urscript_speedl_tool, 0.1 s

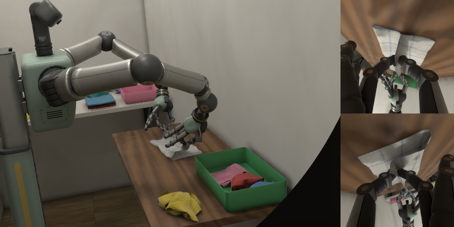R 7 631 1768, -37 80 47, -92 -27 -28, 0, tips 0 -10 146, 23 83 143, 0 7 148, -23 84 143. L -86 626 1980, -2 76 -65, 92 27 29, 0, tips 0 10 146, 23 -78 145, 0 -5 149, -23 -78 145. Base. Camera 686, -3 27 96, 100 9 0

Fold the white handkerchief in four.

speedl(in_tool([0.019, -0.063, 0.023, -0.08, 0.00, 0.04]), a=5) # right
rq_move(255) # right
set_thumb([0.000, 0.000, 0.000]) # right
set_index([0.000, 0.000, 0.000]) # right
set_middle([0.000, 0.000, 0.000]) # right
set_ring([0.000, 0.000, 0.000]) # right
speedl(in_tool([0.016, 0.058, 0.027, 0.06, 0.03, -0.05]), a=5) # left
rq_move(255) # left
set_thumb([0.000, 0.000, 0.000]) # left
set_index([0.000, 0.000, 0.000]) # left
set_middle([0.000, 0.000, 0.000]) # left
set_ring([0.000, 0.000, 0.000]) # left
set_base([0.000, 0.000, 0.00])
